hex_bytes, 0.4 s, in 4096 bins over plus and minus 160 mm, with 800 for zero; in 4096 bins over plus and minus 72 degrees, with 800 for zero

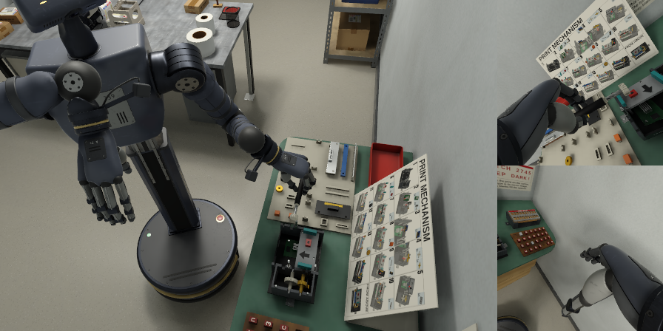R -284 544 373, 0 100 0, 22 0 -98, 96, tips 15 -12 123, 21 106 124, 4 106 125, -13 107 122, -28 104 102. L 89 841 562, 19 98 -5, -95 20 25, 10, tips 15 -34 124, 24 -59 126, 6 -60 125, -10 -42 56, -22 -42 51. Base. Camera 1020, -6 79 62, 100 8 0

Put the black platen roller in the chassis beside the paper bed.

800800800800800800000800800800800800800800800800800800800800800800C7687B855844804806FFF800800800800800800800800800800800800800800800800800800
